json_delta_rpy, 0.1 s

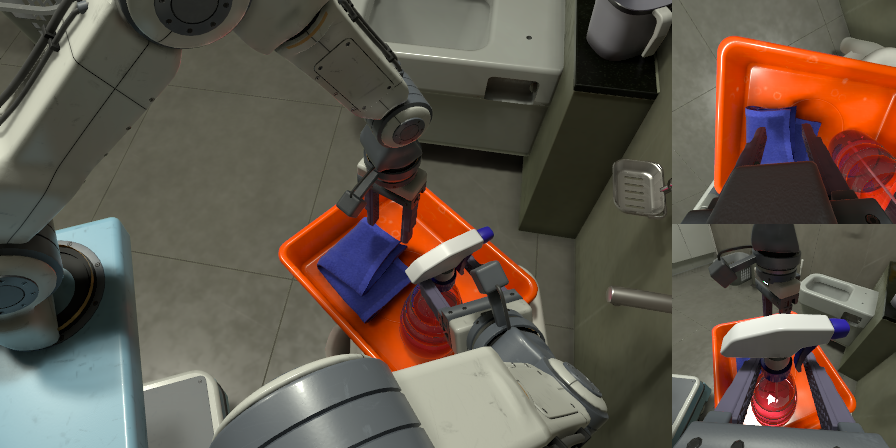R 724 120 719, -2 85 -53, 100 3 0, 49. L 699 250 626, 0 0 -100, 65 -76 0, 45. Camera 551 -170 1353, 9 52 -85, 97 -25 -6

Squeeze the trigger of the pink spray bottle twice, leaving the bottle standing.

{"right": {"position": {"x": 1.1, "y": 0.6, "z": -0.1}, "grip": 0.50}, "left": {"position": {"x": 0.2, "y": 0.7, "z": -3.6}}}
